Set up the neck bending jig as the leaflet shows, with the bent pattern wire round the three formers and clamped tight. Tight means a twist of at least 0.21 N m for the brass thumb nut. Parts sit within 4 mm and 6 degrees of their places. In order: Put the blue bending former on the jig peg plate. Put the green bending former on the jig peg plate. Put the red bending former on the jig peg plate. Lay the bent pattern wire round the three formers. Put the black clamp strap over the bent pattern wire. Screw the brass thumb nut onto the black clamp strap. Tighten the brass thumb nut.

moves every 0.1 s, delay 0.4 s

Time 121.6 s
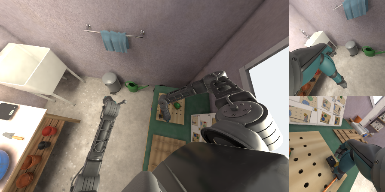C569 R549728289501600498535498406034t517523624i524571625m507574625r490540566e596615313 L443675300500600499567499426096t515512623i521394624m504394625r487393622e435636194

R477500499
Ri499493499m500499500
R499500501i499495499
Ri499496499m500501500
R501500498i500496500
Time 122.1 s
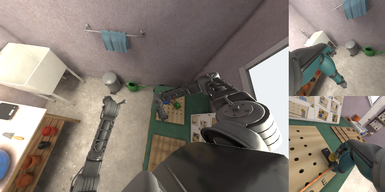C569 R538728286501600498535498406035t515522624i524575626m506571625r490540566e589620313 L442675300500600499567499426096t515512623i521394624m504394625r487393622e435636194

R510499485
R519499473
R522500482i500501500
R518500502i500502500
R521500508t503503500i500502500
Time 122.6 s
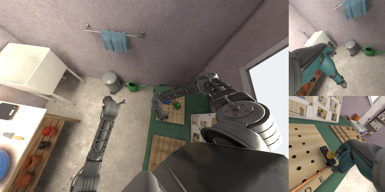C569 R540728283501600499535498406033t515522624i523569625m506572625r490540566e590619313 L442675300500600499567499426096t515512623i521394624m504394625r487393622e435636193

R525500506t507503500
R518501517t510507500i500501500
R504501528t510512499
R486501520t503507499
R476500500t499500500e484506502
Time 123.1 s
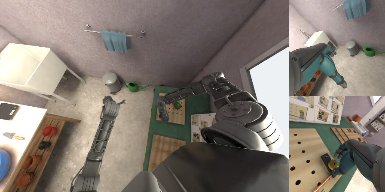C569 R548728282500600499535499406043t509513625i524571625m506572625r490540566e597616312 L442675300500600499567499426096t515512623i521394624m504394625r487393622e435636193

R470500490t497498500
R468500492m499494499
R487500483m500495499
R508500473i499493499m500499500
R522500482i500498500
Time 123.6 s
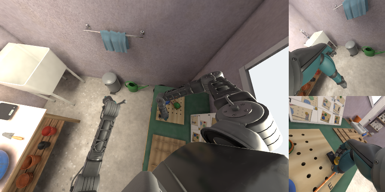C569 R542728286502600498535498406037t516523624i525577626m506573625r490540566e592618313 L443676300500600499567499426096t515512623i521394624m504394625r487393622e435636194

R520500502
R521500508m500501500
R524500506t507503501
R518500517t510507501
R504501528t510512500
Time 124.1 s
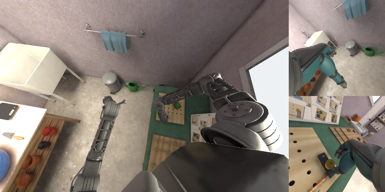C569 R544728280500600499535499406036t509520624i524571625m506571625r490540566e594618312 L442676300500600499567499426096t515512623i521394624m504394625r487393622e436636194

R486501520t504508499
R476500499t499501499
R469500490t497498500
R468499492m499494499
R486499483
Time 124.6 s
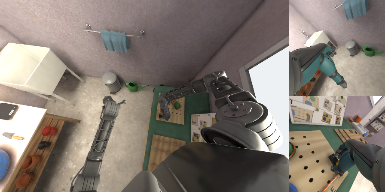C569 R549729289502600498535498406035t518524624i524571625m507576626r490540566e595616313 L443676300500600499567499426096t515512623i521394624m504394625r487393622e435636193

R508500474i499494499m500499500e507499499
R522501483
R519500503i499500500m500501500
R520500507t503503500i500501500
R524500506t507503500
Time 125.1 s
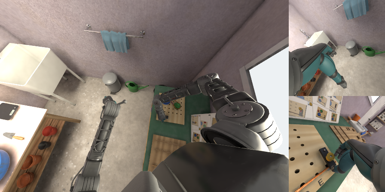C569 R543728279501600499535498406036t514520625i524571625m506571625r490540566e591619312 L443675300500600499567499426096t515512623i521394624m504394625r487393622e435636194

R518500517t509507500
R505501528t509512499
R486500519t503507499
R476500499t499501500
R469500490t497498500
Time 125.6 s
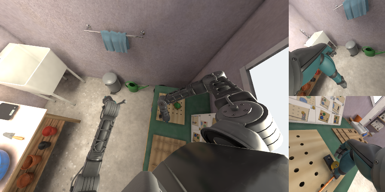C569 R550728286501600498535498406036t516520625i524572625m506572625r490540566e597615313 L443675300500600499567499426096t515512623i521394624m504394625r487393622e435636194

R468500492m499494499
R487500483
R508500474i499494499m500499500
R522500483
R519499502i500499500
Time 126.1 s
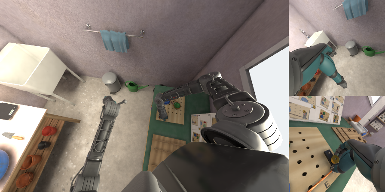C569 R539728286501600498535498406036t515522624i524575626m506571625r490540566e590619313 L443675300500600499567499426096t515512623i521394624m504394625r487393622e435636194

R521500507t503503500m500501500
R524500506t507503500
R518500517t509507500
R504501528t509512500e496495506
R486501520
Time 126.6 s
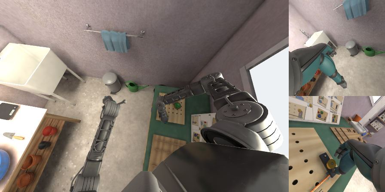C569 R547728282500600499535499406042t508514624i524571625m506571625r490540566e595617312 L442675300500600499567499426096t515512623i521394624m504394625r487393622e435636193

R476500500t499501500
R469500490t498498500m500495499
R466500494m499493499
R476499499t499498500m500495499
Ri498493499m500499500
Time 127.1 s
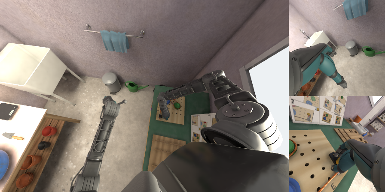C569 R547728288502600498535498406034t518525624i524571625m507577626r490540566e593616314 L443675300500600499567499426096t515512623i521394624m504394625r487393622e435636194

Rm500501500
Ri499496500
R501500498i500496500
R510500484
R519501473
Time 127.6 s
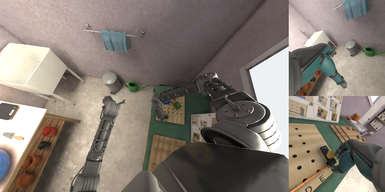C569 R538728286501600498535498406035t516522624i523573625m506571625r490540566e588619313 L443675300500600499567499426096t515512623i521394624m504394625r487393622e435636194

R522500482i501500500
R518500502i501502500
R521500508t503504500
R524500506t506504500i500502500
R518500517t509508500
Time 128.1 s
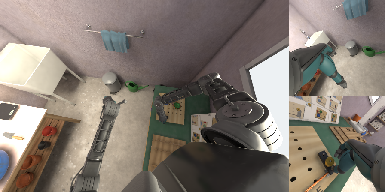C569 R544728280500600499535499406037t511519624i524569625m506571625r490540566e593619312 L442675300500600499567499426096t515512623i521394624m504394625r487393622e435636194

R504501528t509512499
R486500520t503507499
R476500500t499501500
R468500490t498498500e480509501
R468500491m499494499
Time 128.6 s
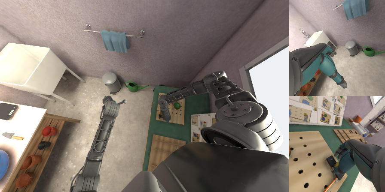C569 R550728288501600498535498406034t517522624i524572625m506571625r490540566e596615313 L443675300500600499567499426096t515512623i521394624m504394625r487393622e435636194

R486499483t499498500
R508500474i499494499m500499500
R522500483m500501500
R520500502
R521500508t503503500
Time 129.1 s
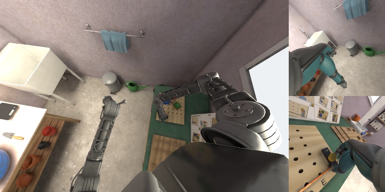C569 R539729284501600499535498406035t516522624i524573626m506571625r490540566e589619313 L442675300500600499567499426096t515512623i521394624m504394625r487393622e435636194

R524500506t507504500
R517500516t509507500i500501500
R503500527t508512500
R486500520t503507500
R477500500t499501500
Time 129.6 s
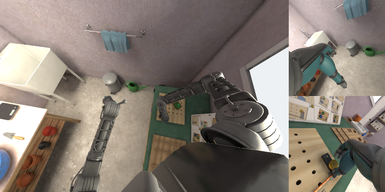C569 R548728283500600499535499406043t510513624i524571625m506572625r490540566e596616313 L442675300500600499567499426096t515512623i521394624m504394625r487393622e435636193

R470501491t497498500m500495499
R468500491m500494499
R486499483i499496500m500495499
R508499473i499493500m500499500
R522500483i499498500m500501500
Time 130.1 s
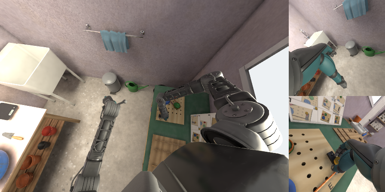C569 R543729287502600498535498406036t516524624i525575625m506574626r490540566e592618313 L443676300500600499567499426096t515512623i521394624m504394625r487393622e435636194

R520500502
R520500508i500501500e510490503
R524500506t507503500
R518501517t510507500
R505501528t510511499
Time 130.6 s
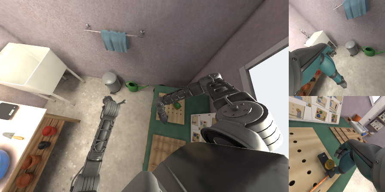C569 R544728281500600499535499406036t509520624i523571625m506571625r490540566e594618312 L442675300500600499567499426096t515512623i521394624m504394625r487393622e436636194

R486500519
R476500499t499500500
R473500485
R475500486t497498501m499494499
R495501493
